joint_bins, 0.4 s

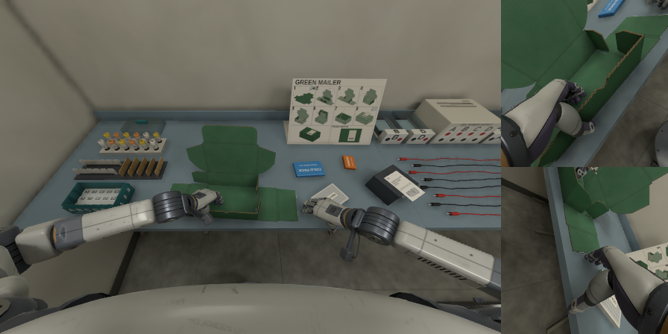R joints -7 70 -33 129 32 -37 8, 365 -246 18, 16 -9 -98, 66 75 4, 96, tips 15 -12 123, 21 106 124, 4 106 126, -13 107 122, -27 102 104. L joints 35 56 -74 126 25 -55 54, 396 139 18, -8 -7 -99, -91 42 4, 55, tips 15 -18 124, 21 -92 126, 4 -84 123, -12 -89 121, -27 -90 109. Torso joints 732. Base. Head 0 52. Camera 122 -1 636, 62 0 -79, 0 -100 0

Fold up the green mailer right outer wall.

128 128 128 128 128 128 128 254 128 128 128 128 128 128 128 128 128 128 128 128 128 128 128 129 125 128 126 129 127 127 88 129 118 126 128 135 127 128 135 127 128 134 128 128 134 128 128 128 128 128 128 128
